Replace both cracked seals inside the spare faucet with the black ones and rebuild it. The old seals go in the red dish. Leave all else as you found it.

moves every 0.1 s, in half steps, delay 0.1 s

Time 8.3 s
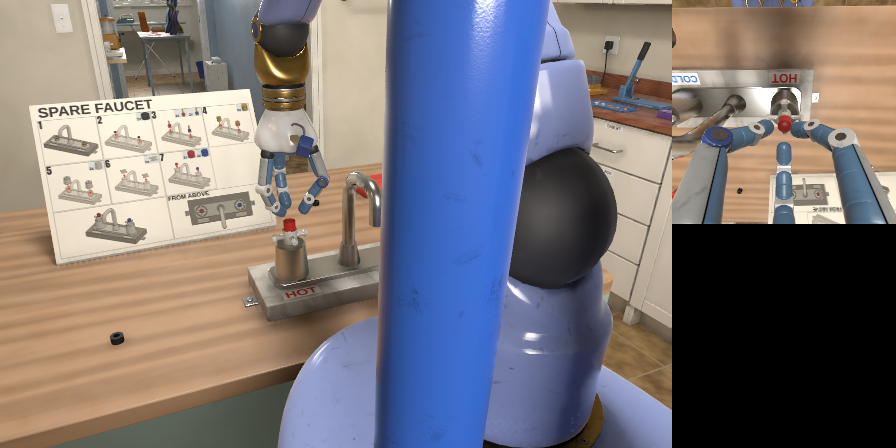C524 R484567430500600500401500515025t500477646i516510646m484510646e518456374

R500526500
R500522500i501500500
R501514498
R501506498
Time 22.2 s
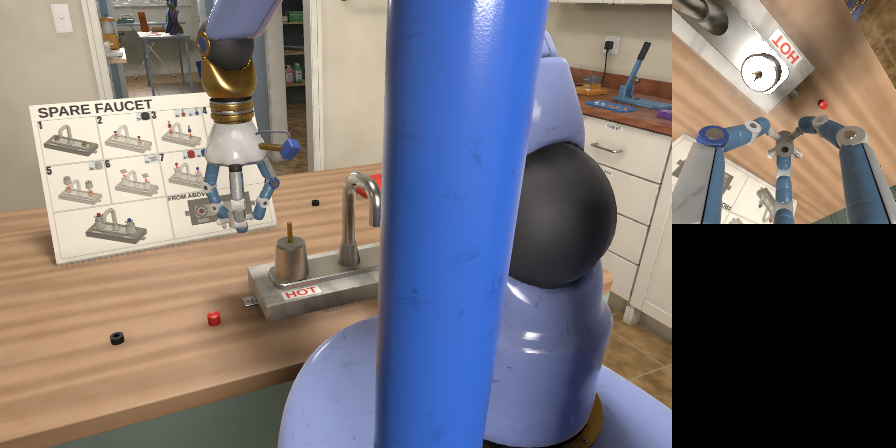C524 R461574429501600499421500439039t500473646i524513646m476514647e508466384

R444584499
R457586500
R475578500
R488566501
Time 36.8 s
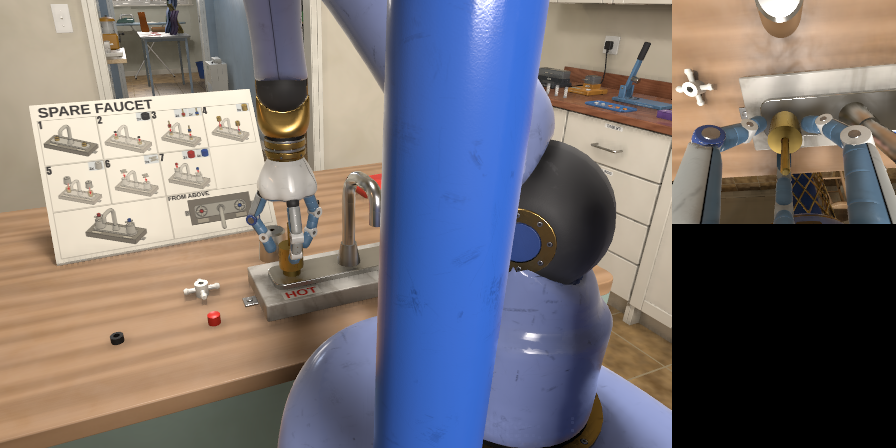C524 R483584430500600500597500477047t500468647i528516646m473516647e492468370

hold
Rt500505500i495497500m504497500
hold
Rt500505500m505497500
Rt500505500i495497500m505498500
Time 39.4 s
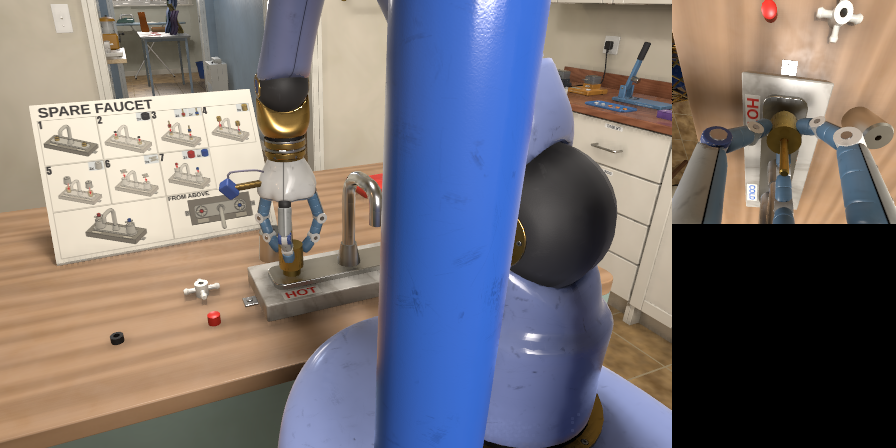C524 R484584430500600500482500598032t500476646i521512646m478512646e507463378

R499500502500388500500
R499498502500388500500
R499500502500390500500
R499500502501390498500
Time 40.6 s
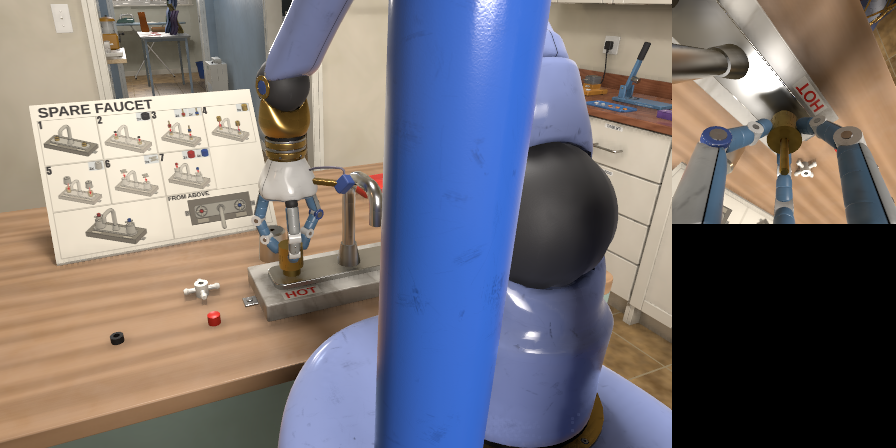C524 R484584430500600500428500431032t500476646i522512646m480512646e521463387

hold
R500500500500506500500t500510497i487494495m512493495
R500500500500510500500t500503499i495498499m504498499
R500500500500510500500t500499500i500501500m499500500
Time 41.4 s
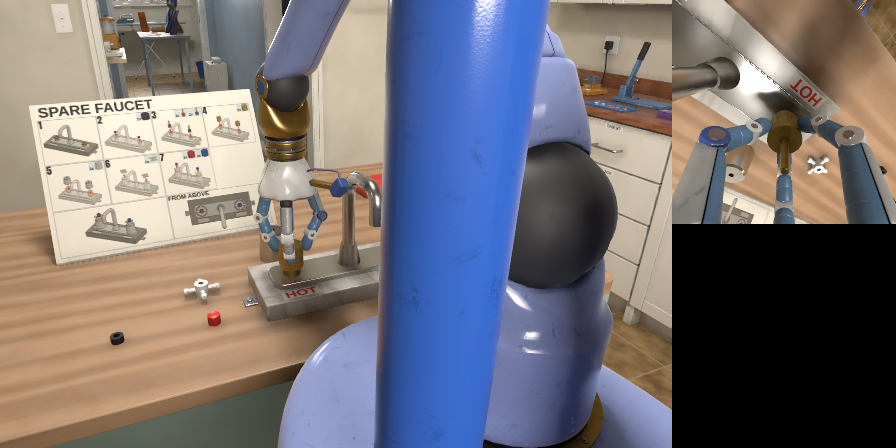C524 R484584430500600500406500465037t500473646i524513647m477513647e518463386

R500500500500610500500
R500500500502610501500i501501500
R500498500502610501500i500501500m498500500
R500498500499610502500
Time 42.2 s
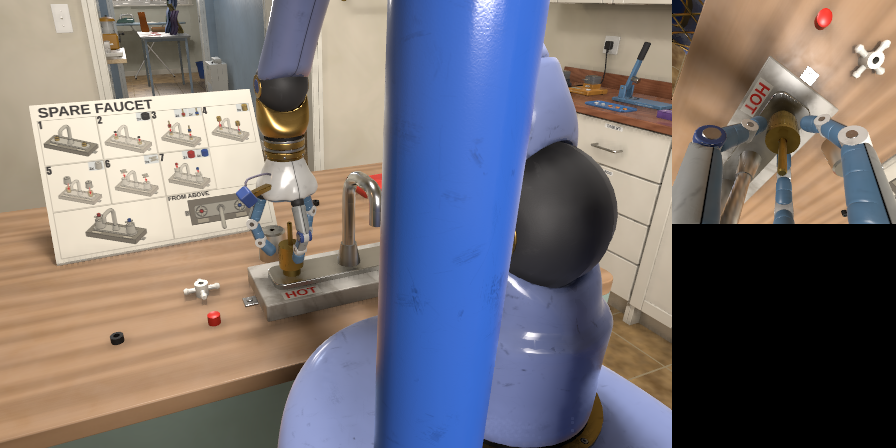C524 R483584430500600500472500596044t500470646i526515647m474515647e507463379

R502500501500610500500e467506480
R500500500500610500500
R498500499500610500500
R500500500500610500500
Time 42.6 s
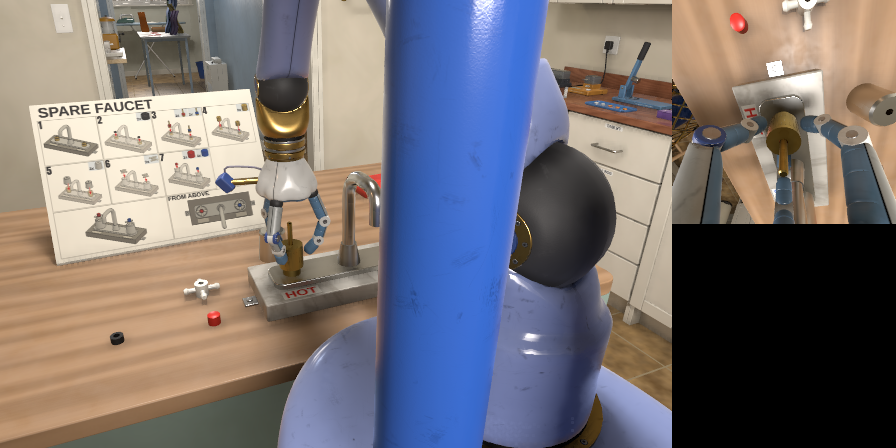C524 R483584430500600499551501586044t500470646i526515647m474515647e501464375

R502500501500610500500
R500500500502610501500
R500498500502610501500
R501498498500610500500
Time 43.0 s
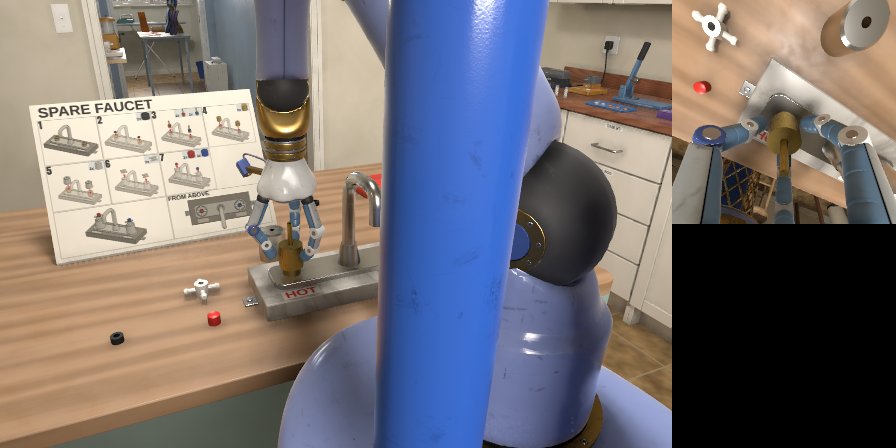C524 R483584430500600500598500521044t500470646i526515647m474515647e495466372

R501500498500610500500
R500502500500610500500
R500500500500604500500
R500500500500566500500
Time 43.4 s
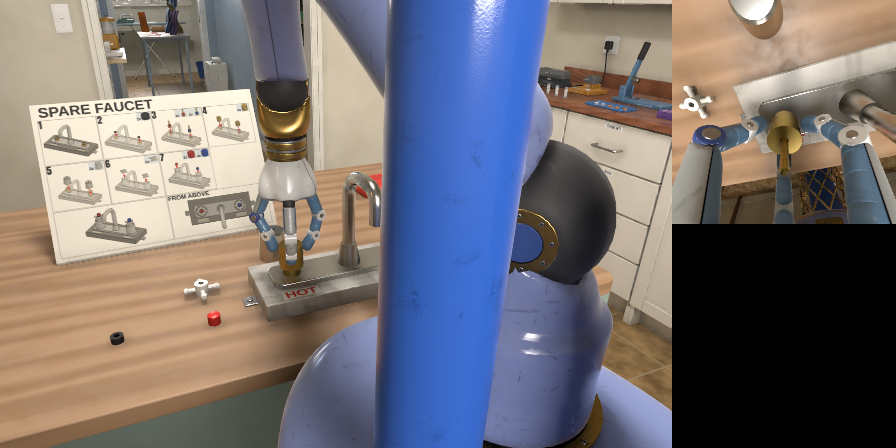C524 R484584430500600500583500444044t500470646i526515647m474515647e489469368

hold
R500500500
hold
Rt500502500i497499500m503499500
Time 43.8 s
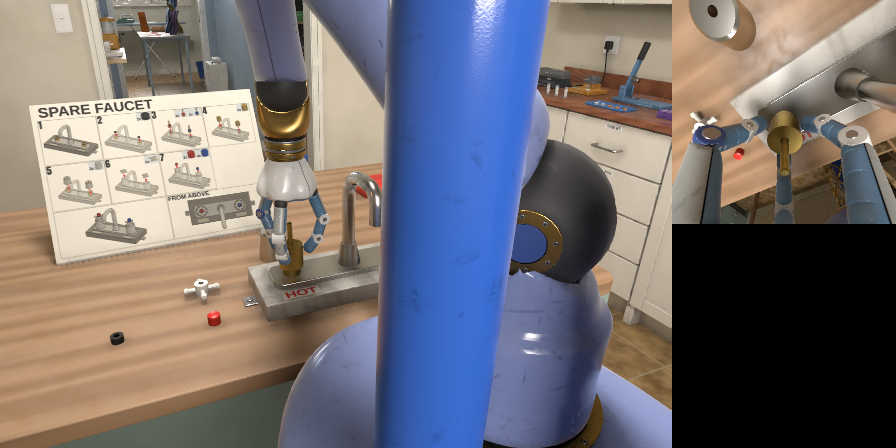C524 R483584430500600500577500436044t500470646i526515647m474515647e488470368

R502500501500498500500t500505500i495498500m504497500
R502500501500496500500m504497500
R500500500500496500500t500505500i495497500m504497500
R500498500500496500500t500505500i500499500m501500500
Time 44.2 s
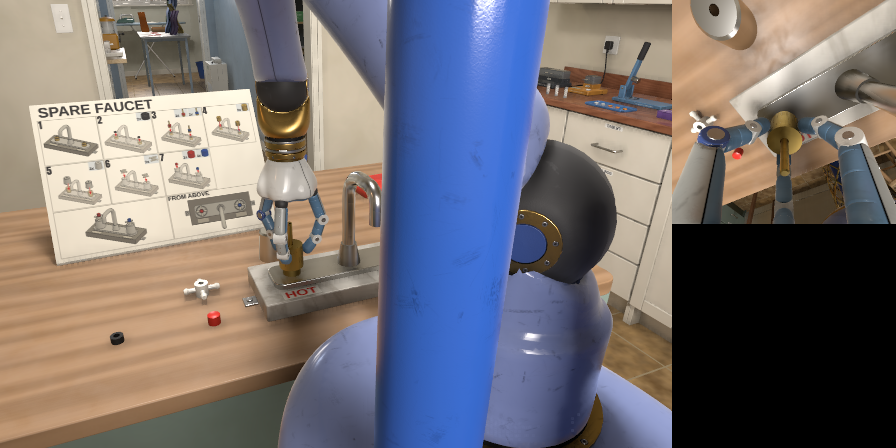C524 R484584430500600500578500438036t500474647i523514647m477513647e488469368

R500498500501494498500t500501500i498498499m502499499
R500500500501488498500t500505498i491495496m508496497
R500500500500452500500t500509496i485492494m514492494
R502500501500412500500i487492494
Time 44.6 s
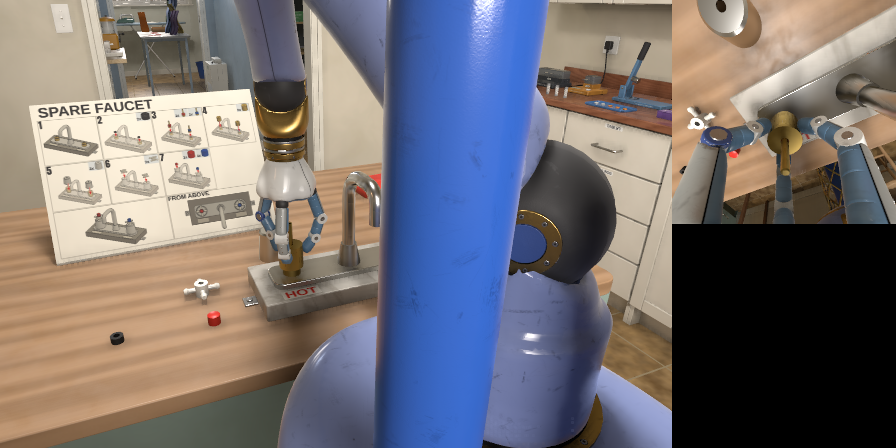C524 R483584430500600500587500451033t500476646i521514647m478511647e489469369

R502498501500392500500i487491494m514494494
R500498500500388500500t500510496i487490493m516495493
R500498500500390500500t500511495i486489492m518494492
R500498500500390500500t500512495i485489492m519494492
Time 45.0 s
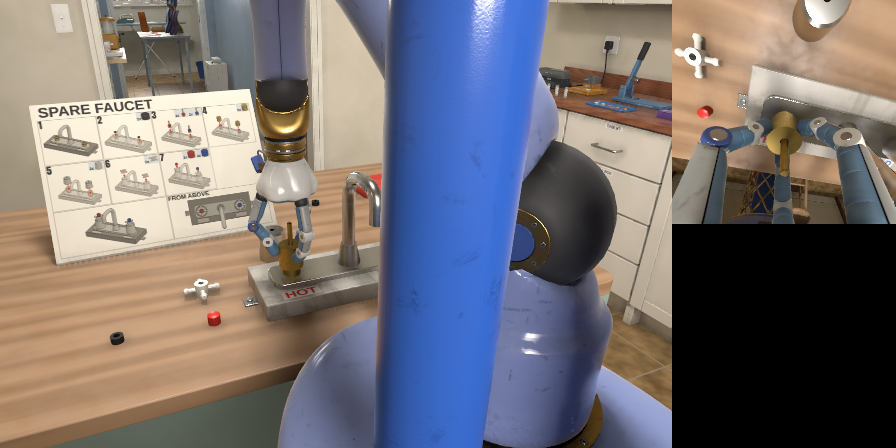C524 R484584430500600500595500530032t500476646i520513646m478511646e496466372

R500498500500388500500e526492516
R501498503500388500500i485489492
R501498503500390500500
R499498502500390500500
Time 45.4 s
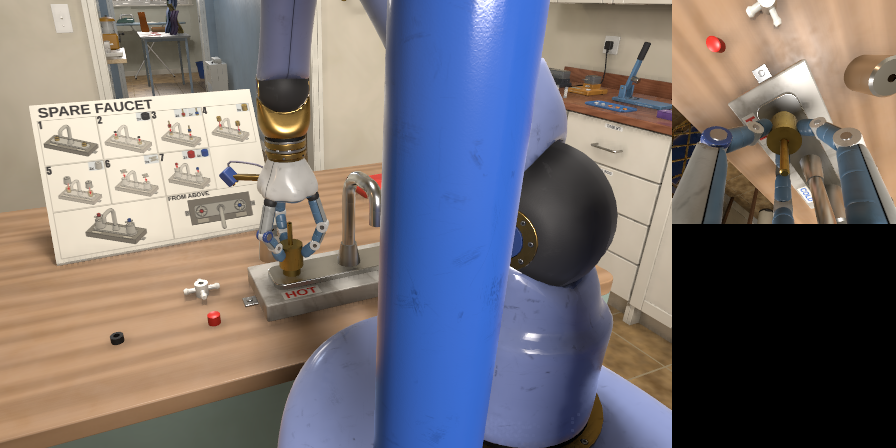C524 R484584430500600500543500590032t500476646i520513646m478511646e502464376

R499498502500388500500
R499500502500388500500
R499500502500390500500
R499498502500390500500
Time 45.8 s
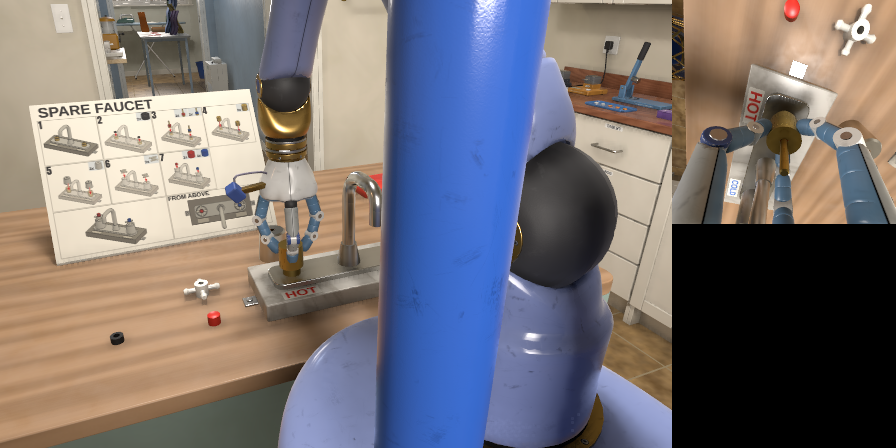C524 R484584430500600500463500593032t500476646i520513646m478511646e508463379

R499498502501390498500
R499500502501388498500i485489492m518495492
R499500502500388500500
R499500502498390499500
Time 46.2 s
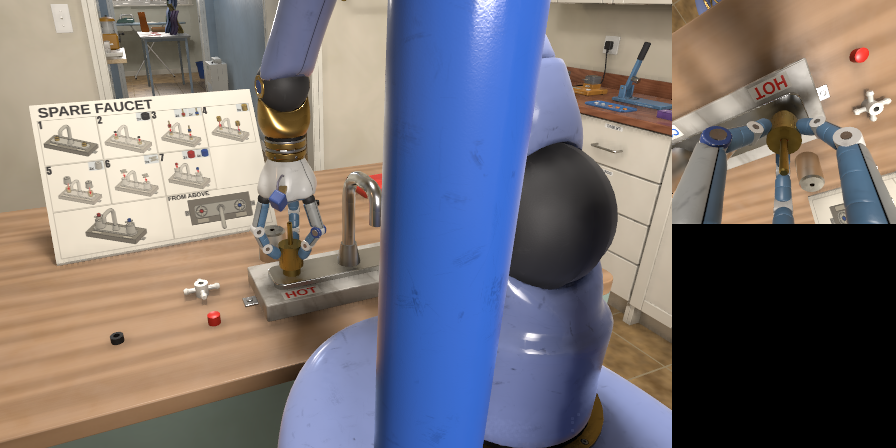C524 R484584430500600500406500535032t500476646i521512646m479511646e514463383

R500500500501390498500
R500500500500390500500
R500500500500390500500
R500500500500396500500
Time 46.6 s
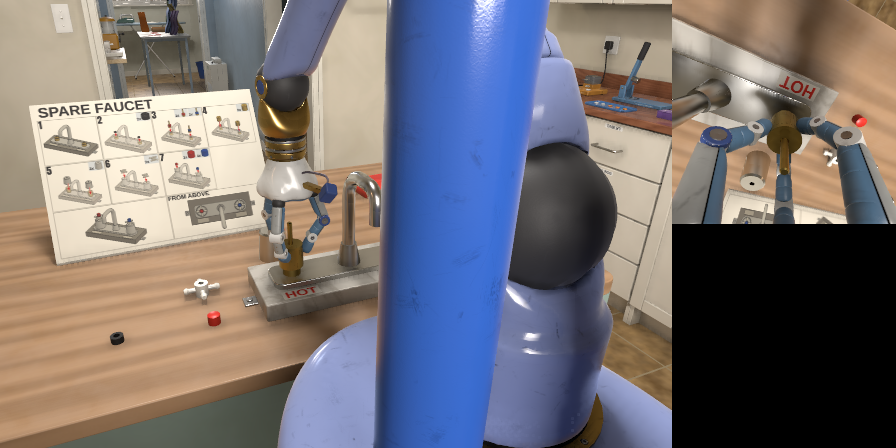C524 R484584430500600500410500456032t500476646i522512646m480512646e520463386

R500500500500434500500
R500500500500476500500
hold
hold
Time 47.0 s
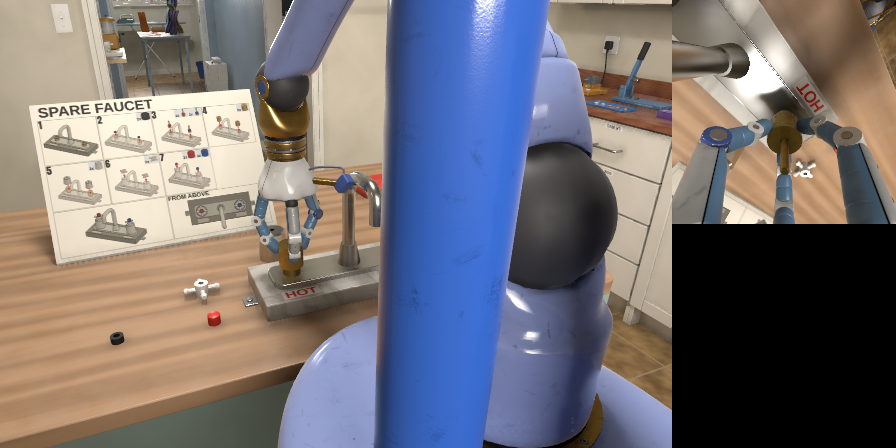C524 R484584430500600500427500431032t500476646i522512646m480512646e522464388

R500500500500504500500t500506498i491495497m509497497
R500500500500508500500t500499500i499500500m501500500
R500500500500510500500i501500500m499500500
R500500500500516500500t500498500i501501500m499500500
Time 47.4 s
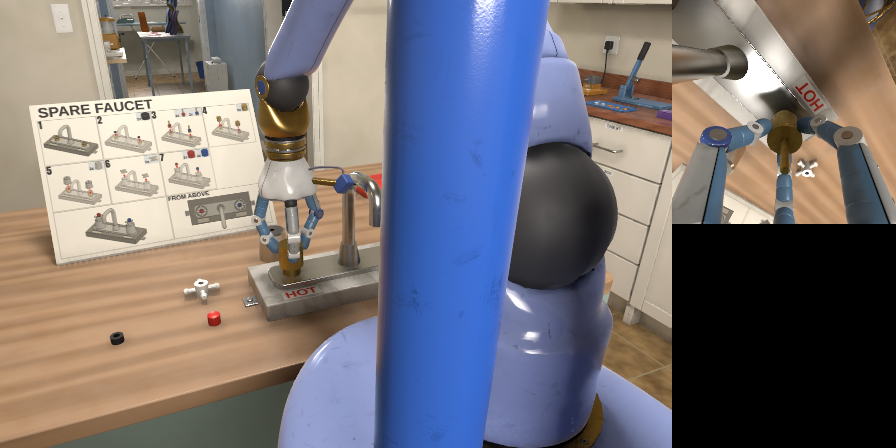C524 R484584430500600500424500435035t500475646i523513647m479513647e521464387

R500500500500552500500t500498500i501501500m498501500
R500500500500588500500t500498500i502502500m498501500e473496483
R500500500500606500500t500497500m497501500
R500500500500610500500m497501500
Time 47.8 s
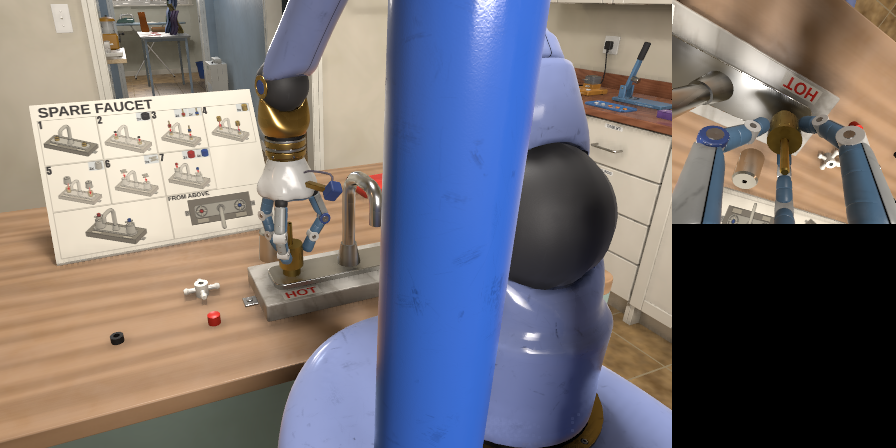C524 R484584430500600499401500484040t500472646i525514647m477514647e517463385

R502500501500610500500t500498500i501501500
R500498500500610500500m498501500
R498498499500610500500t500499500
R500500500502610501500
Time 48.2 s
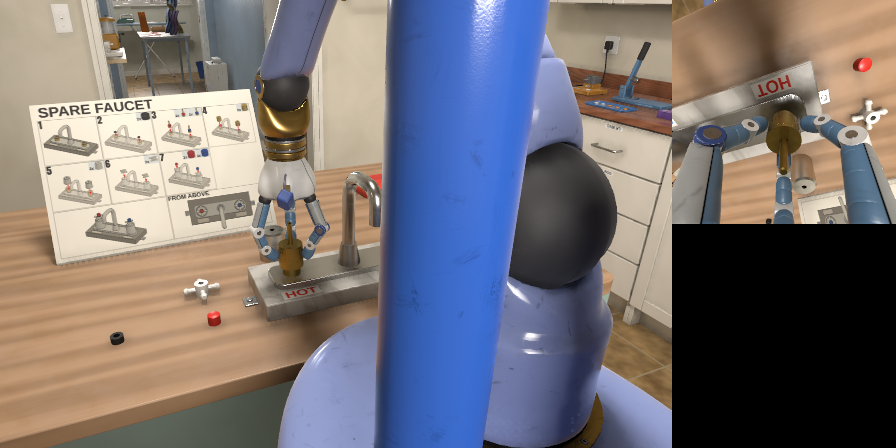C524 R484584430500600499421501562044t500470646i526515647m474515647e511463381

R500500500502610501500
R501500498499610502500
R501500498499610502500
R502500501500610500500
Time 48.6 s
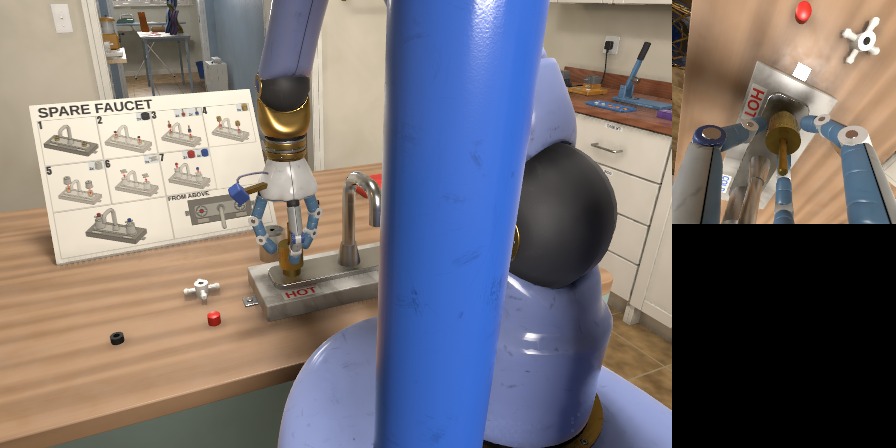C524 R484584430500600500491500600044t500470646i526515647m474515647e506463378

R500500500500610500500
R500500500500610500500
R500500500500610500500
R500498500500610500500
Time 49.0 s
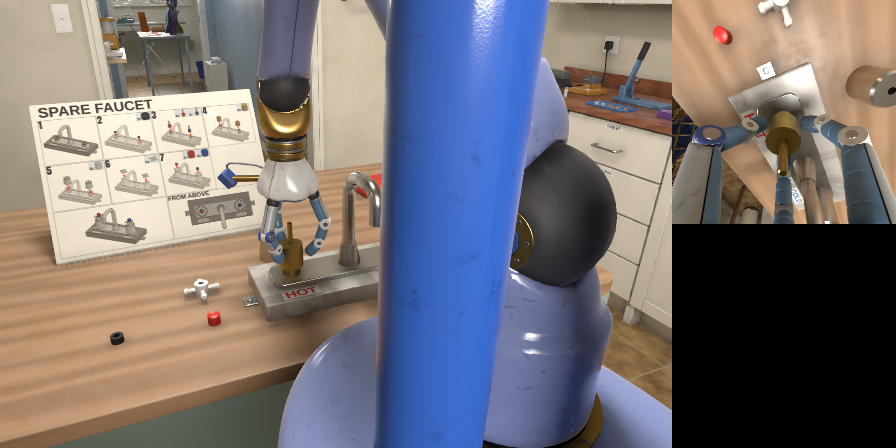C524 R484584430500600500567500574044t500470646i526515647m474515647e500464375

R501500498500610500500e464510479
R501500498502610501500
R498500499502610501500
R500500500500610500500
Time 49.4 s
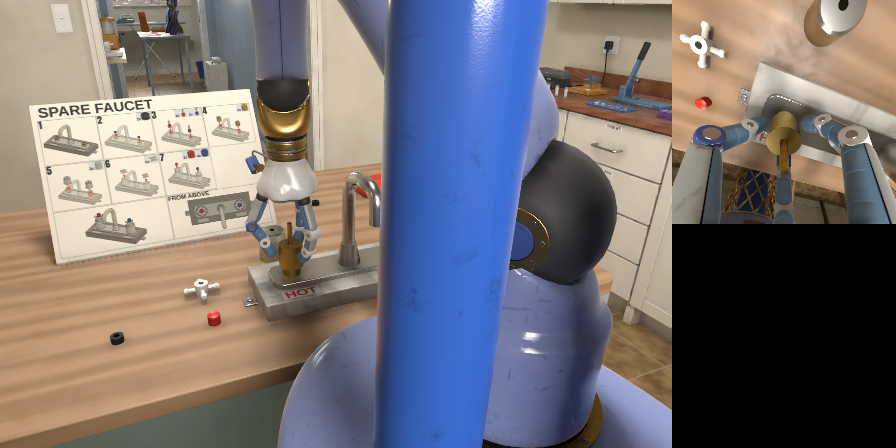C524 R484584430500600500600500501044t500470646i526515647m474515647e493467371

R500500500500610500500
R500500500500602500500
R500500500500564500500
hold
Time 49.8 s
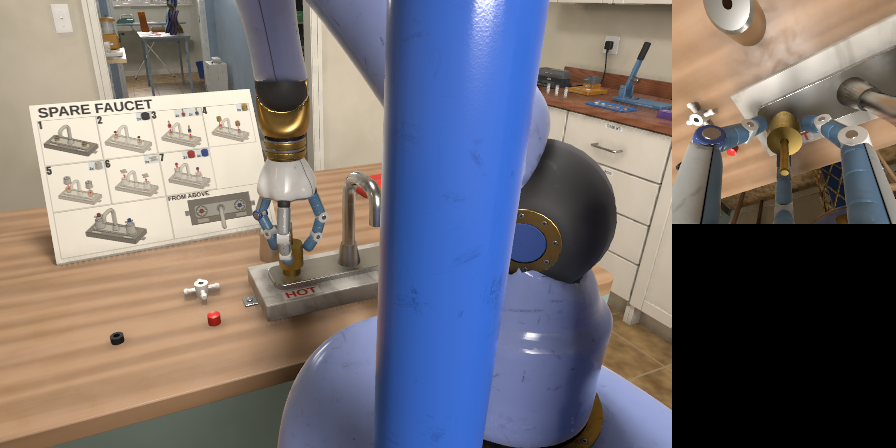C524 R484584430500600500579500438044t500470646i526515647m474515647e488470368

hold
hold
R500500500500498500500t500504500i495497500m505498500
R500500500500496500500
R500498500500496500500t500504500i495497500m505498500
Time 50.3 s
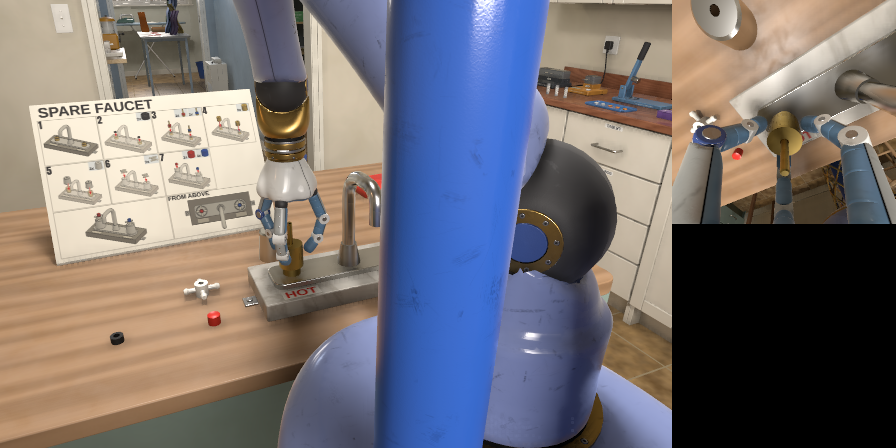C524 R484584430500600500578500438041t500472646i524514647m475514647e487470368

R500498500500496500500t500504501i495497500m505497500
R500500500500494500500t500504500i499500499
R500500500500488500500t500505500m500499499
R500500500500452500500t500503498i493496497m505497497
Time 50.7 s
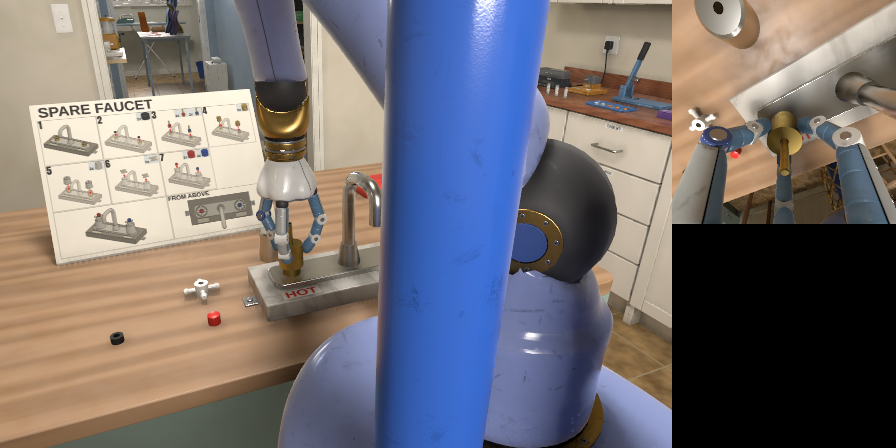C524 R484584430500600500581500441034t500475647i522513647m478513647e488469368

R500500500500412500500t500507497i486491495m512494495
R502500501500392500500t500512495i481488492m519491492
R500498500500390500500t500513494i482488491m519491491
R500498500500390500500
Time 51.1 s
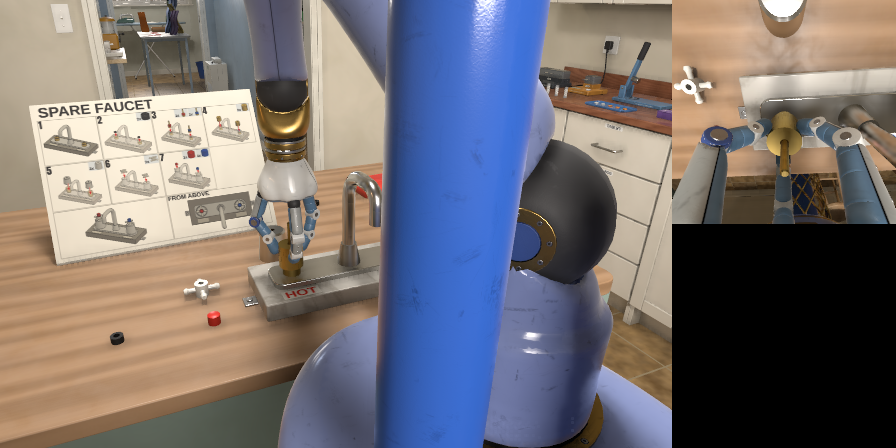C524 R484584430500600500600500501032t500476646i520512647m478511646e494466371

R500498500500390500500
R500498500500388500500t500512495
R500498500500388500500m519492492
R500498500500390500500
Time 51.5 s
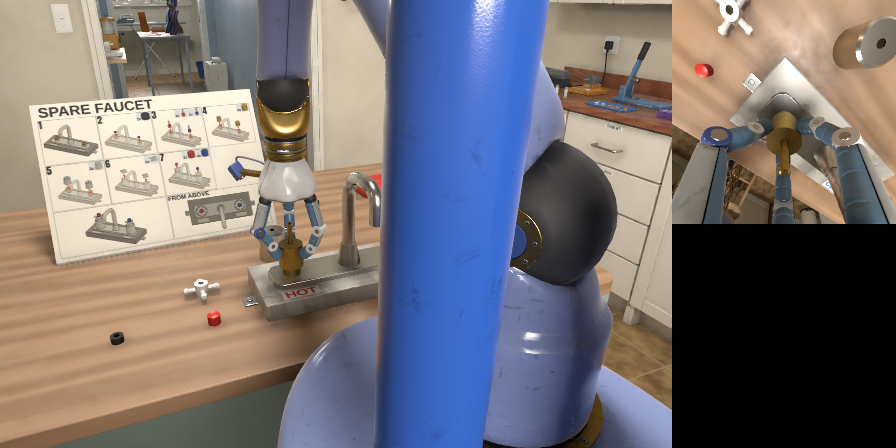C524 R484584430500600500567500574032t500477646i520512647m478511646e501464375

R499498502500390500500
R499500502500390500500
R499500502500390500500
R499498502500390500500t500513495m519494492
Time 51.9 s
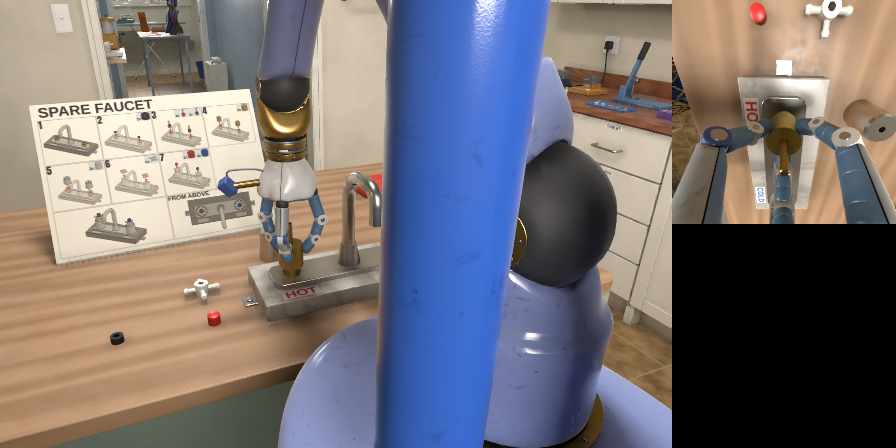C524 R484584430500600500492500600032t500476646i520512647m479511647e507463379

R499500502501390498500
R499500502501388498500
R499500502498388499500e520500513
R499500502498390499500
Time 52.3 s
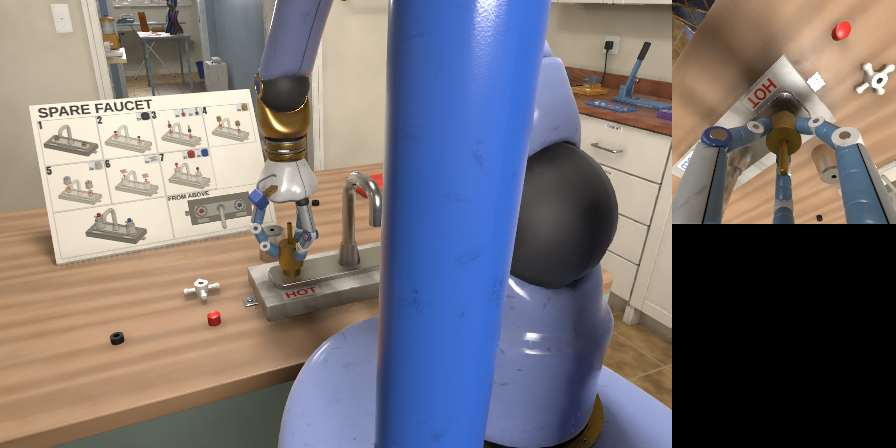C524 R484584430500600500421500562032t500476646i521511647m479511647e512463382

R500500500500390500500
R500500500500390500500
R499500502500390500500
R499500502501390498500
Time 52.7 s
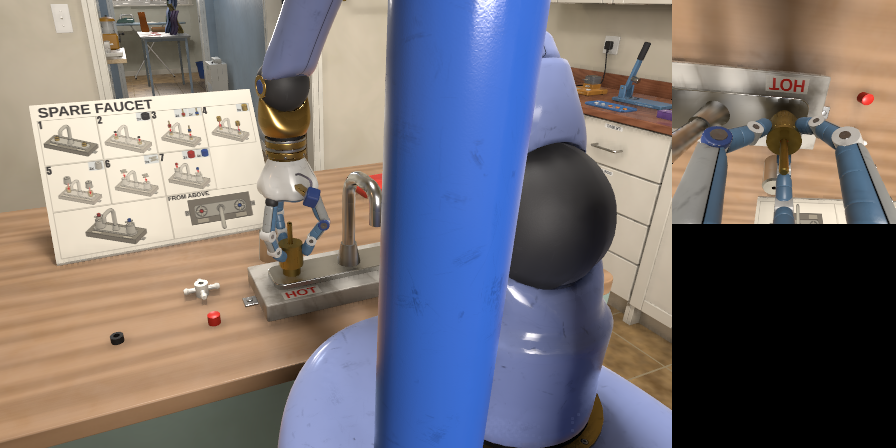C524 R484584430500600500401500485032t500476646i521511647m480512647e518463385

R500500500501396498500
R500500500500434500500
hold
hold
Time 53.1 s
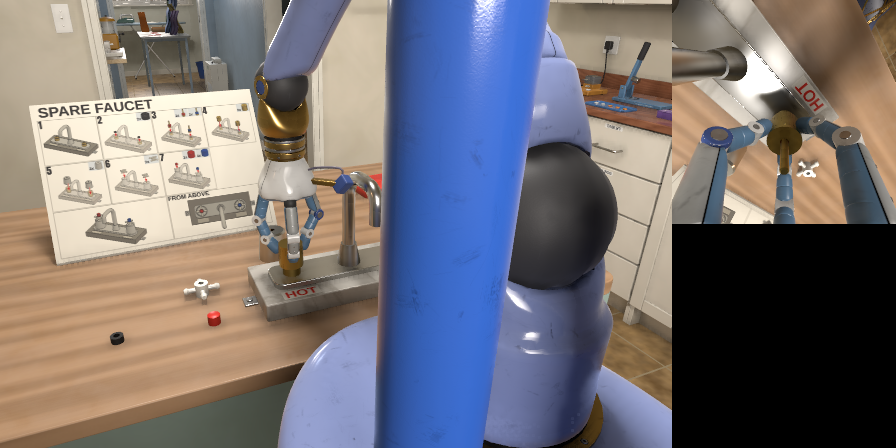C524 R484584430500600500427500432032t500476646i522511647m480512647e521464387

R500500500500500500500
hold
Rt500510496i485493494m513494494
R500500500500504500500t500503499i495498499m505498499
R500500500500508500500t500499500i501500500m499500500
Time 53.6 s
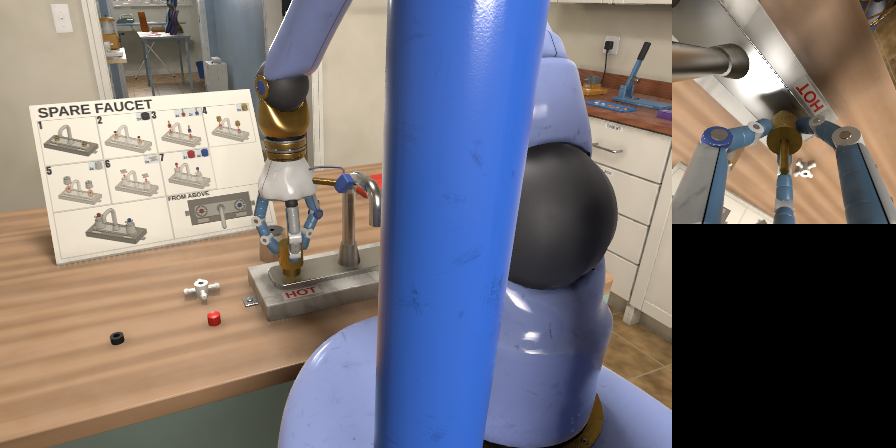C524 R484584430500600500426500432032t500476646i522511647m480513647e521464387

R500500500500510500500t500499500i501501500m499501500
R500500500500516500500t500498500i501501500m498501500
R500500500500550500500t500498500i501501500m498501500
R500500500500588500500t500495500i504503500m495502500
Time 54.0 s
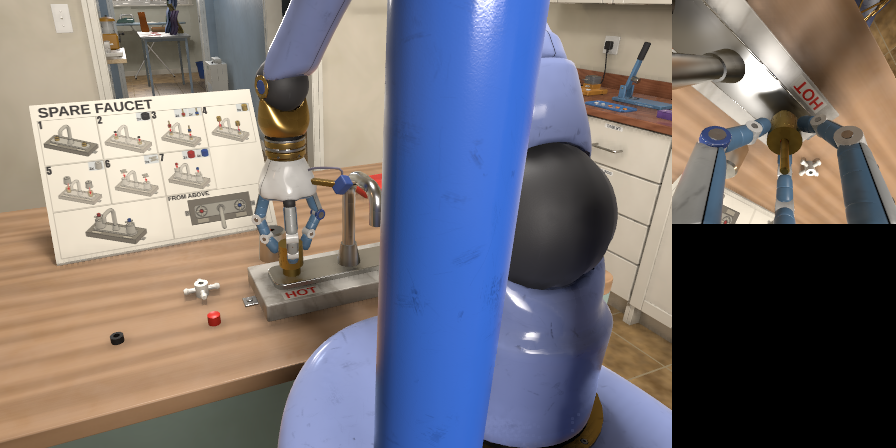C524 R484584430500600500415500448037t500474647i524512647m478514647e520463386

R500500500502608501500i503503500
R500500500502610501500i502502499
R500500500499610502500
R500500500499610502500
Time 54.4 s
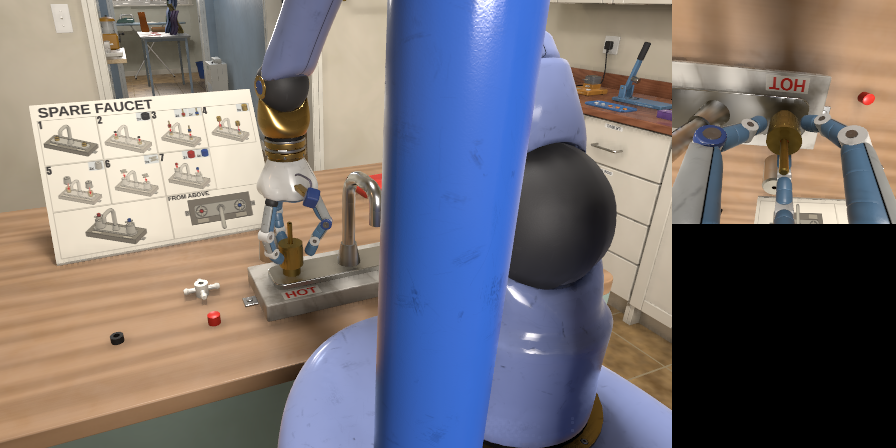C524 R484584430500600500403500525045t500470647i527515647m474516647e514463383

R500498500500610500500
R500498500500610500500
R500500500499610502500
R500500500499610502500
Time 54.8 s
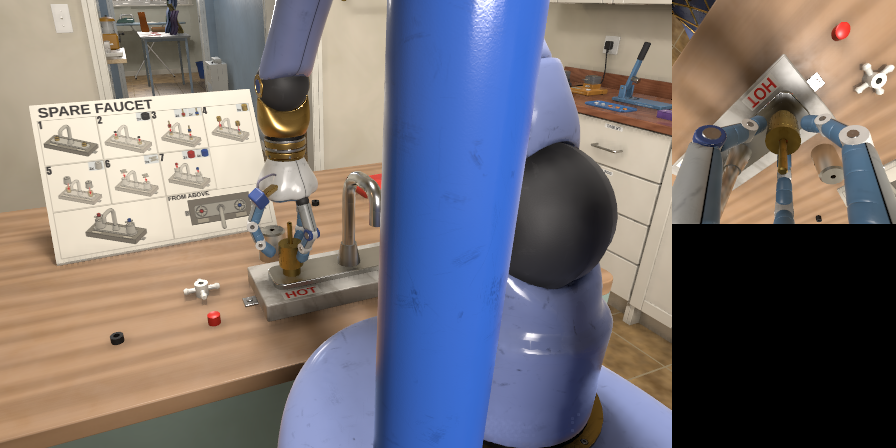C524 R484584430500600500453500588045t500469647i527515646m474516647e509463380

R501500498500610500500
R501500498500610500500
R500500500500610500500e466506479
R500500500500610500500
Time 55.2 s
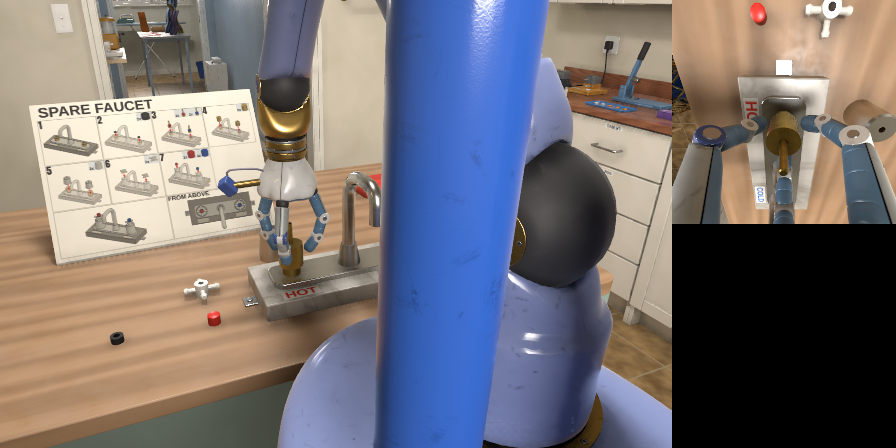C524 R484584430500600500532500595045t500469647i527515646m474516647e503464376

R498500499500610500500
R500500500500610500500
R500500500500610500500
R500500500502610501500
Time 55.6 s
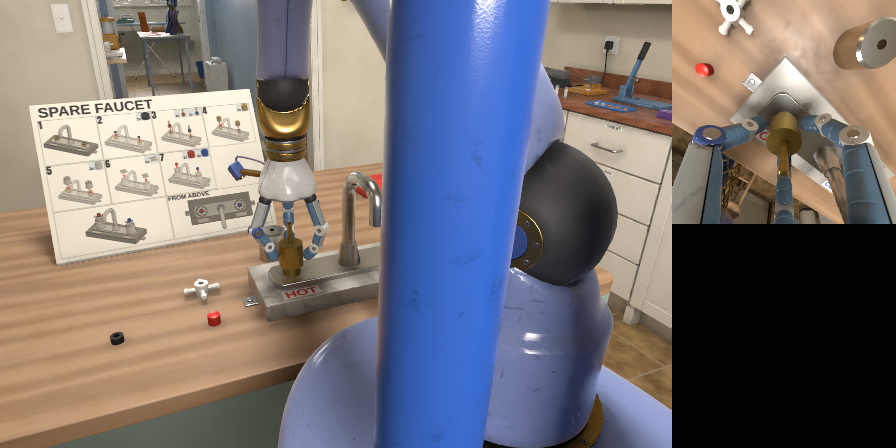C524 R484584430500600500591500541045t500469647i527515646m474516647e496466373

R501500498502610501500
R501500498500610500500
R500500500500610500500
R500500500500602500500
